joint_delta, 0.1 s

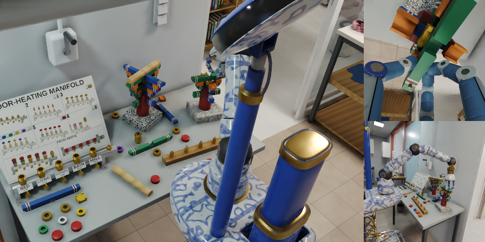R joints 38 41 -1 68 3 67 -22, 518 -356 958, 7 -1 -100, 95 -30 7, 10, tips 0 -18 146, 5 9 142, -5 9 142. Torso joints 490. Base. Camera -528 791 1964, 56 -52 -64, -62 -78 9

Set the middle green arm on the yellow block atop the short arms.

R501498500505500497499516t500533479i474479474m527479473 B500500500
